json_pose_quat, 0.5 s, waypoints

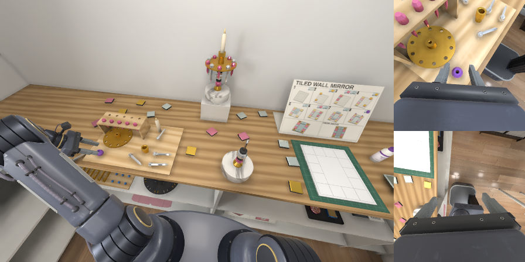R 117 -482 1193, 0 0 -100, -98 -21 0, 110. L 370 558 919, 32 -56 -76, -87 -50 0, 46. Base. Head 8 49. Camera 48 12 1504, 65 9 -75, 14 -99 0
{"right": {"position": [0.117, -0.482, 1.193], "rotation": [0.001, 0.778, -0.628, -0.001], "gripper": 0.110}, "left": {"position": [0.370, 0.558, 0.919], "rotation": [0.172, 0.814, -0.469, 0.297], "gripper": 0.046}, "base": [0.000, 0.000, 0.000], "head": [0.141, 0.855]}

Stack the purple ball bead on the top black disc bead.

{"right": {"position": [0.117, -0.483, 1.193]}, "left": {"position": [0.371, 0.566, 0.916], "rotation": [0.169, 0.815, -0.467, 0.298]}}
